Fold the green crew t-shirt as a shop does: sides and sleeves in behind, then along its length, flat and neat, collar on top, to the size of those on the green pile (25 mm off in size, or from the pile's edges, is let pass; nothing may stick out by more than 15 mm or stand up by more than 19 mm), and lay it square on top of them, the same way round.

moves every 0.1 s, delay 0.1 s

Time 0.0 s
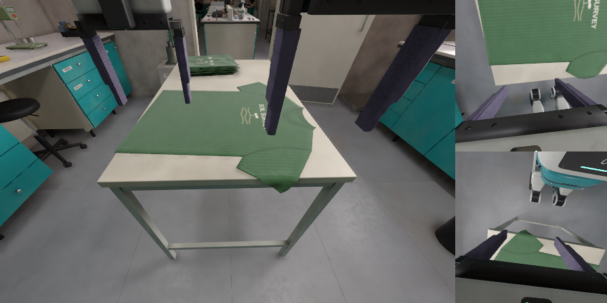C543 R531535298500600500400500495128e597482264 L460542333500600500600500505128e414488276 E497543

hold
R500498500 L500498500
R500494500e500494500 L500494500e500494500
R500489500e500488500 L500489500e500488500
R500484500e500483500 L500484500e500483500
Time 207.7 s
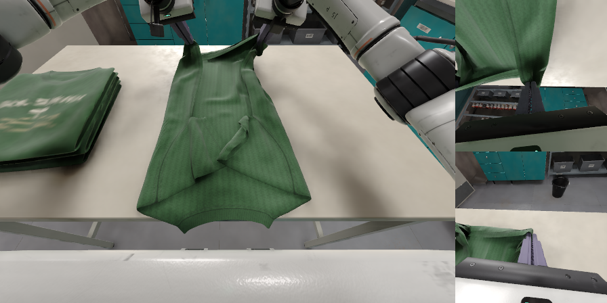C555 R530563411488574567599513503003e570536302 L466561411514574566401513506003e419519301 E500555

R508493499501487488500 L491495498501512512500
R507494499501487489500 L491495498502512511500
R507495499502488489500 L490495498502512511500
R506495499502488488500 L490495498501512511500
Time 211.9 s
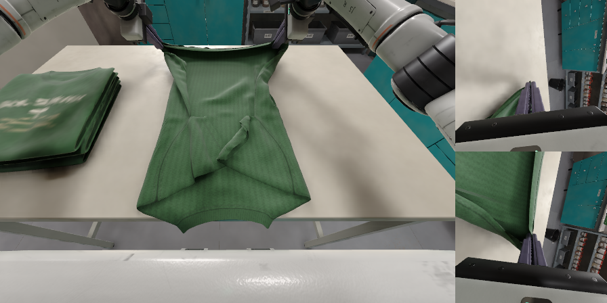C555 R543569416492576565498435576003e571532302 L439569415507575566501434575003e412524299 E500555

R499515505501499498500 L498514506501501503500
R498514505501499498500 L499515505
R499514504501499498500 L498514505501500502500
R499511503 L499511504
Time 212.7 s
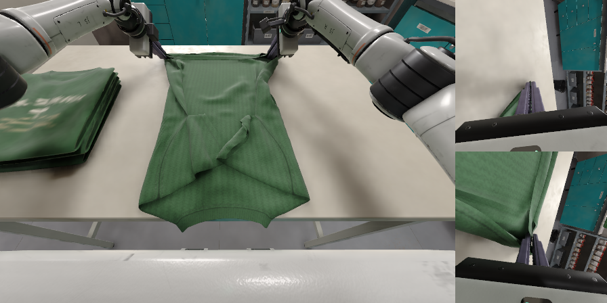C555 R542577419494574567494433574021e566535303 L438577419505574567506433574003e416528301 E500555

R500498507502500500500 L500497508502500500514
R501497509504500500500 L500498509503500500500
R501498511506500501500 L499498511505500500500
R501499512507500501500 L499499512506499500500
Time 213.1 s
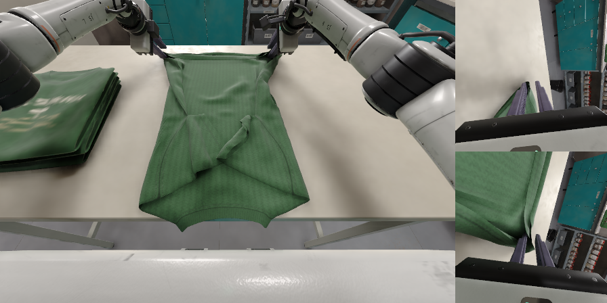C555 R542576423494571570494430571022e564535303 L438576422505572570506430571024e419529302 E500555

R501499512507500501503 L499499513506500499500
R501499512507500501500 L500498514507500499500
R502499512507500500500 L499498513507500500500
R501497510506500500500 L499497511506500500500
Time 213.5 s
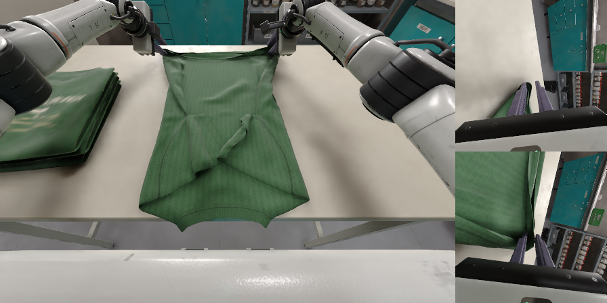C555 R543575428493563577495423563022e564537303 L437575428506564576504424564024e422532303 E500555

R501493508505500501500 L499493509505500500500
R501484504502500500500 L499484504502500500500
R500475497498500500500 L500475498499500500500
R498467485494500500500 L501467487495500500500
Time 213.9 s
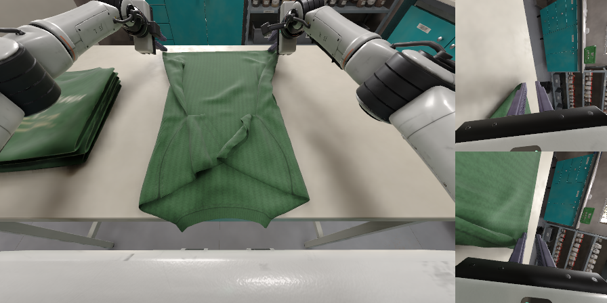C555 R543570430493560580495420560025e563534303 L437570431506561579505421561024e423530303 E500555

R499464476491500499500 L501465478492500500500
R498471476491500499500 L501471477492500501500
R497481481492500499500 L502481482493500501500
R498492490 L502492491495500500500
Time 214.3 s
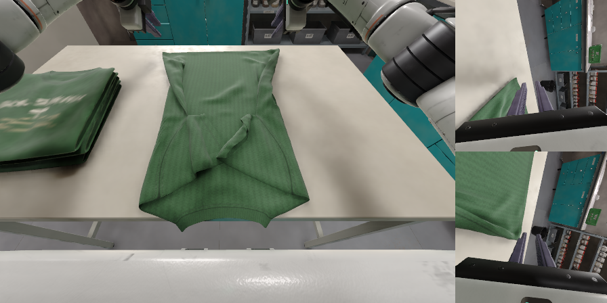C555 R542557422493569572494427568025e567526302 L438557423505569573505427568024e419520301 E500555

hold
hold
R501500500
R500500500499501501503 L500500500500499500503
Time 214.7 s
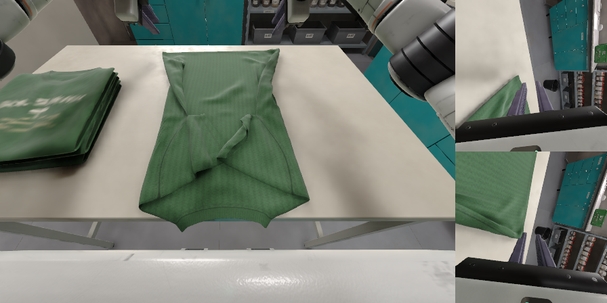C555 R542556420494570571494429570025e567526302 L438555421505571570505429571024e419520301 E500555

R501500500499504503500 L500501500500496497500
R501501500499507506506 L501502500500493493508
R502502500499510509500 L500503500500489490500
R502503500499513512509 L500504500500487488513
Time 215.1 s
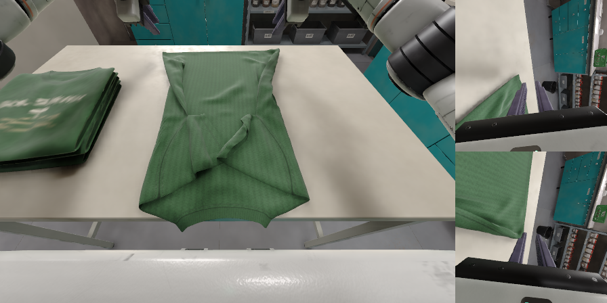C555 R543556420494571570502430571025e566525302 L438556421505571571497429571024e419520301 E500555

R502503501499514513500 L500505500500486488500
R502504501500514513503 L500505501500486488503
R502505501500514512500 L501505501500486487500
R503505501499514512503 L501506500500486487504
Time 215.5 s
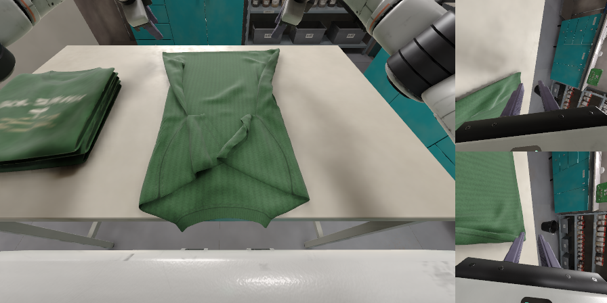C555 R544557420496571571533434568037e568527302 L438558421502570571466434566040e419521301 E500555

R502505501499514512500 L500506500500486488500
R502505501500514512500 L500506501500486488503
R502506501500514512500 L502506501500487488500
R503506501500514512504 L501507501501487488503
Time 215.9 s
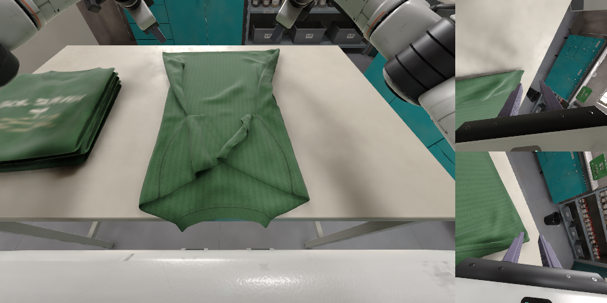C555 R544560420498570571559443558040e568528302 L438561422500570571440443556047e419522301 E500555

R502506501500514512500e499509500 L501507501501487488500
R502506501500514512500e499507500 L500507501501486488500
R502507502501513511500e501506500 L501507501501487488500
R502506502501513511503 L501508501501487488505
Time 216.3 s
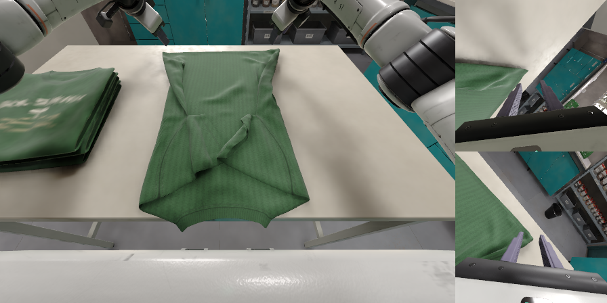C555 R545563421500570572579456543044e568531302 L439564422498569572420455541050e419524301 E500555

R502508502501514512500 L501508502501487488500
R501508502501514511500 L501509502501487489500
R501509502501513511500 L501509502501487489500
R501510502502513511500 L501510502502488489504
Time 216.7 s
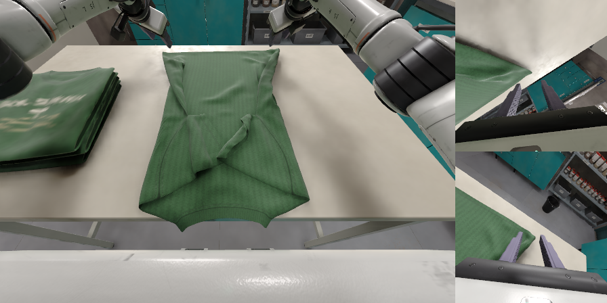C555 R546566422503569572593471524047e567534303 L439568423496569573407471523055e420526302 E500555

R502511503502513511500 L500510503502488489500
R501511503502513511503 L500510503502487489500
R500511503502514511500 L501510503502487489500
R501511502502513510500 L501511503502488489500
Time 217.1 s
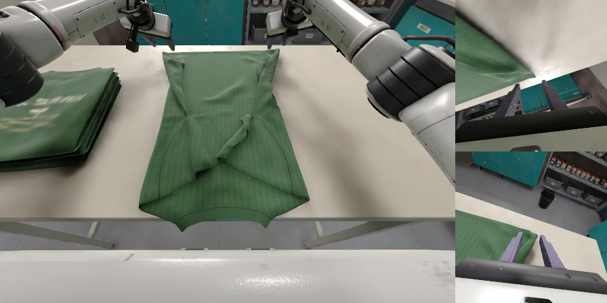C555 R547570423506568574599485506047e566536303 L439572424494568573401485506059e421527302 E500555

R501510502502511509500 L501509503502490491500
R501507502502508507500 L501507502501493494500
R500504501501504503500 L500504501501496497500
hold
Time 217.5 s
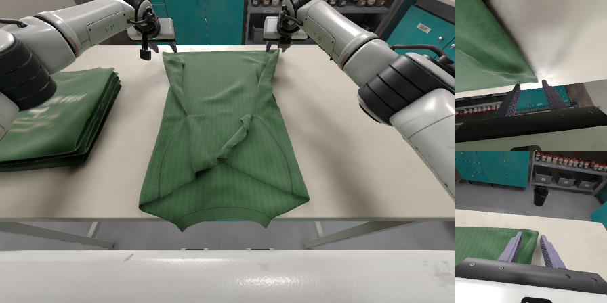C555 R547575424509566574599500488050e564539303 L440576425492567574401499490059e424530303 E500555

R500500500500500500500
hold
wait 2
R500501500 L500501500
R500503500 L500502500
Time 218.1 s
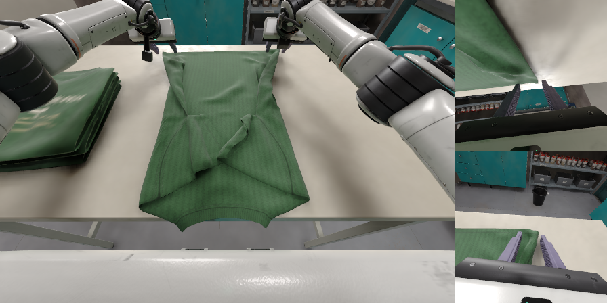C555 R547575424509566574599500488050e564539303 L440576425492566574401500489059e423530303 E500555

R500505500 L500504500
R500505500 L500504500
R500504500 L500504500
R500502500 L500504500
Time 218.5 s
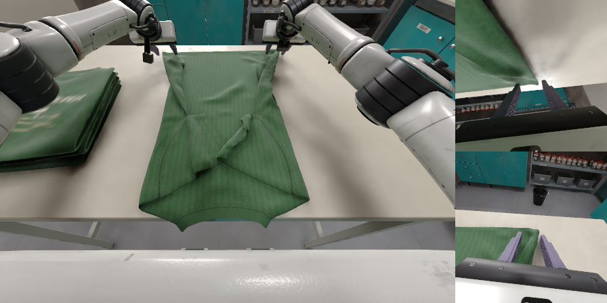C555 R547577424509566574599500488050e564540303 L440578425492566574401500489059e423531303 E500555

R500502500 L500504500
R500502500 L500503500
R500502500 L500502500
R500502500
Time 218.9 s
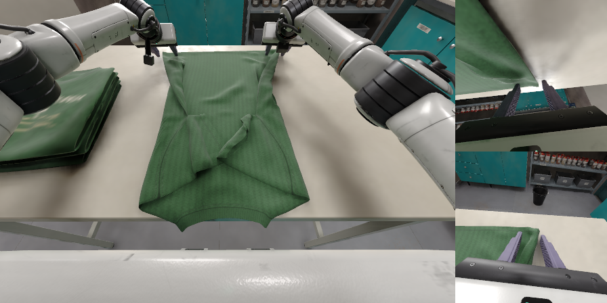C555 R547578424509566574599500488050e564540303 L440579425492566574401500489059e424531303 E500555

R500502500 L500502500
hold
hold
R500502500
R500503500 L500503500
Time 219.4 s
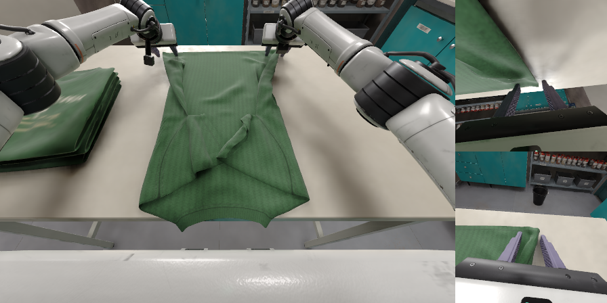C555 R547578424509566574599500488050e565540303 L440579425492566574401500489058e423532303 E500555

R500504500
hold
R500504500500500500494 L501503500499500500493
R499504500 L502503500
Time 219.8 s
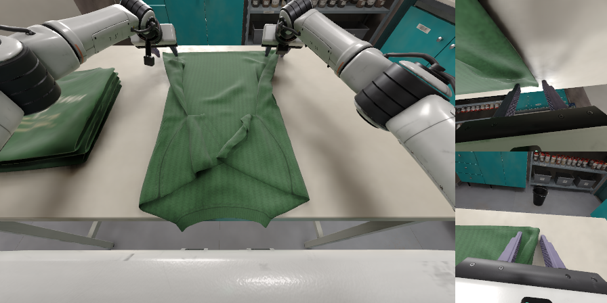C555 R547578424509565575599500488050e565541303 L440579425492566574401500489058e424532303 E500555

R498504501499500500487 L504503500499500500485
R497504501 L505503500
R499504500499500499490 L504503501500500500490
R498504500499500499490 L505503501500501500490
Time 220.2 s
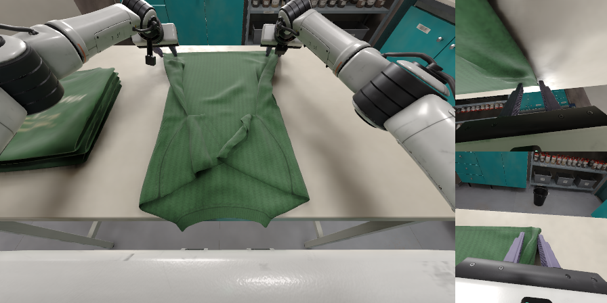C555 R546578424509565575599501488028e564541303 L441579425492566574401500489034e425532304 E500555

R499504500499500500493 L504503500499500501490
R498505500 L505503500499500501490
R499505500499501500494 L504503501499500500493
R498504500 L504504501
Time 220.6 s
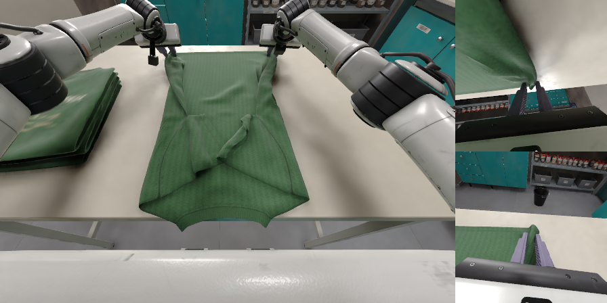C555 R545578425509565575599501488015e563540303 L443579426492566574401500489016e427532304 E500555

R498505500499500499495 L504504501500500500494
R498505500 L505504501
R498505500499500500495 L505504500499500500495
R497505500499500500495 L506504500499500500495
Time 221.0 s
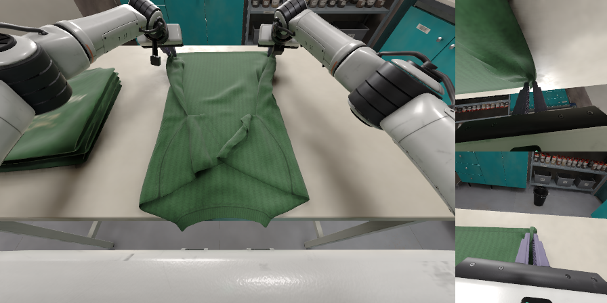C555 R544578425509565575599500488003e562540303 L445579426492566575401500489005e428532304 E500555

R497505500 L505505501
hold
hold
R500505500499500500490 L501504500499500500490
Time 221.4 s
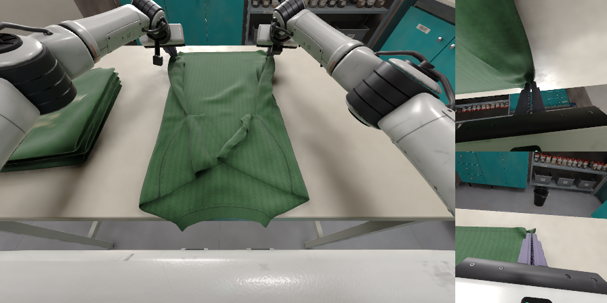C555 R543578425509565575599500488003e561540303 L446579426492566575401500489005e429532304 E500555

hold
hold
R498501501
R495497501499499500500
R491491501500497500500
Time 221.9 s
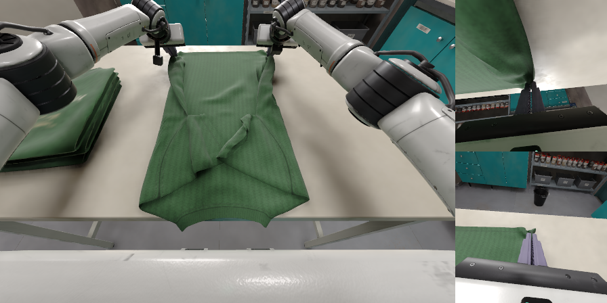C555 R542578425509566575599500488003e559539303 L446579426492566575401500489004e429532304 E500555

R488487502502496500500
R486486503502496500500
R484486503502496500500
R482485502502495500500
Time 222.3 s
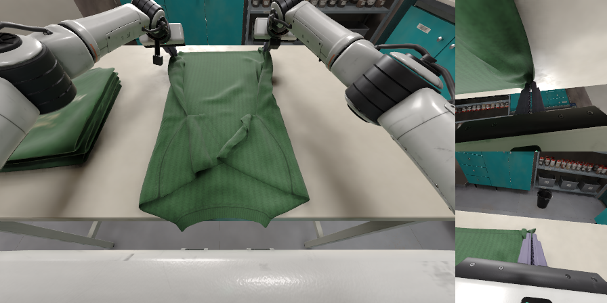C555 R537572425505564577600500494003e558537303 L446579426492566575401500489004e429532304 E500555

R482486503502495500500
R480489503502495500500
R480492503502494500500
R482500503503495500500
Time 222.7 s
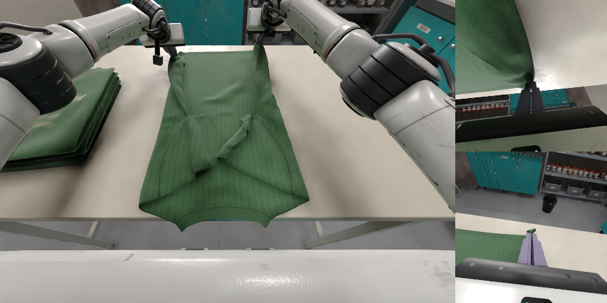C555 R530567426500562578600500500003e555535303 L446579426492566575401500489004e429532304 E500555

R483509503503495500500
R484517504502495500500
R486518503502496501500
R487517502502497501500
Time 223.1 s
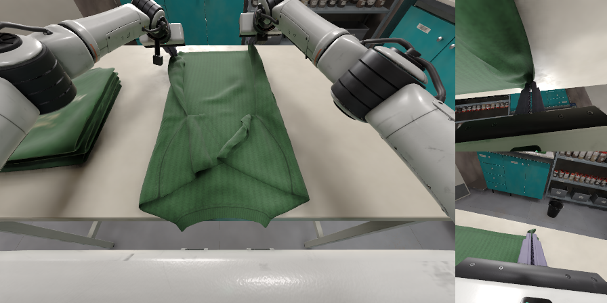C555 R521571428493559581600500509003e551538303 L446579426492566575401500489004e429532304 E500555

R491513502501498500500
R492511502501498500500
R493509501
R496507501
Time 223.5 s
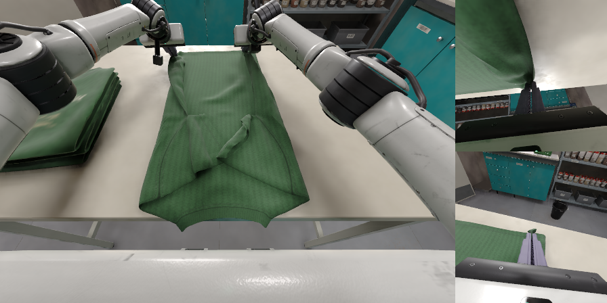C555 R517576428490557582599500512003e548539302 L446579426492566575401500489004e429532304 E500555

R496504501500500500511
R494503500501500500500
R492503499502500500519
R490503499502499500500
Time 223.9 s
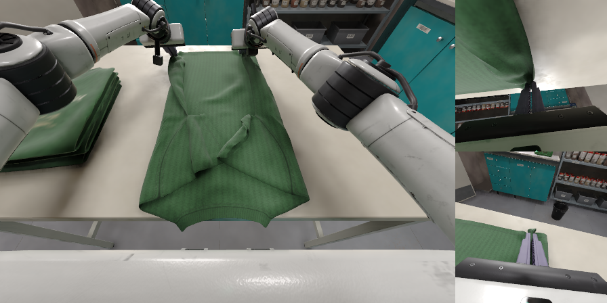C555 R515578428490556582599500512022e547541302 L446579426492566575401500489004e429532304 E500555

R487503498502498500500
R483502496502497501500
R482502496
R482502496501498500500
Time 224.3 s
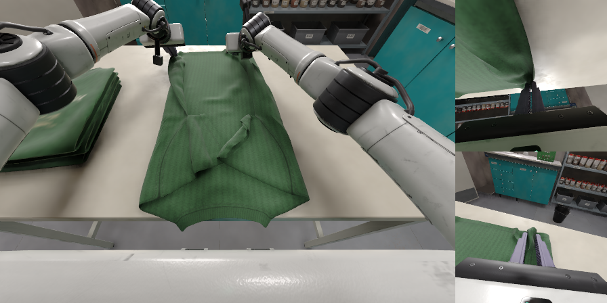C555 R509578427487553584599500515022e547543302 L446579426492566575401500489004e429532304 E500555

R482500495500497500500
R488492495
R494481494497500500500
R508471490493501499500
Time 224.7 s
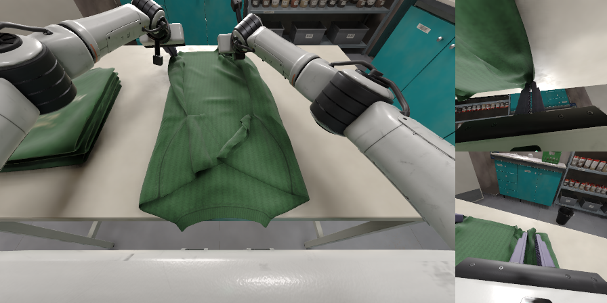C555 R502575425486553584599500517022e547541302 L446579426492566575401500489004e429532304 E500555

R521466485490501498500
R532468482489502498500
R537473479489502498500
R537480479489502498500
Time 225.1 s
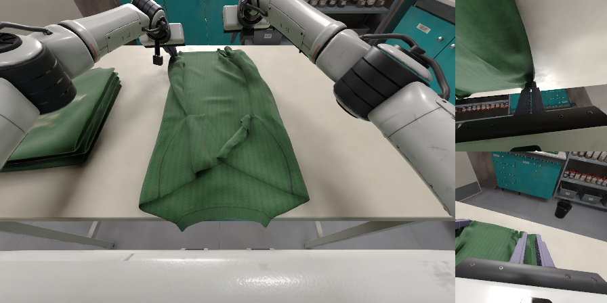C555 R512561418489564576599500514022e558533303 L446579426492566575401500489004e429532304 E500555

R533487482490502499500
R519494489
R507499497
hold
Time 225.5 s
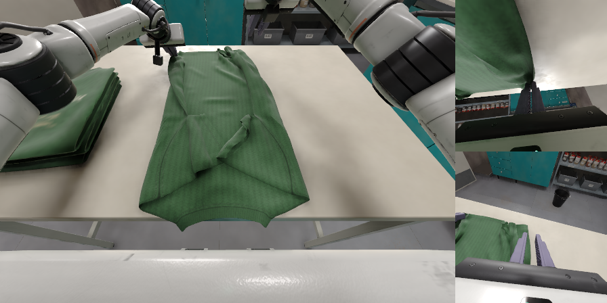C555 R523556411491572569599501512022e565530303 L446579426492566575401500489004e429532304 E500555

hold
R497504504501500500497
R494507508502500499494
R490512512504499500500
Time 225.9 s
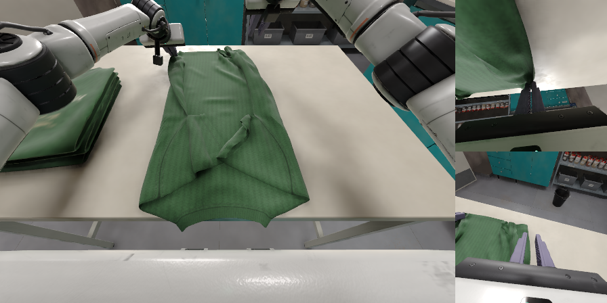C555 R523557412491571570599500512022e563531303 L446579426492566575401500489004e429532304 E500555

R487514515506498501490
R489517515505498501500
R489516514505499501497
R491516513505499500500
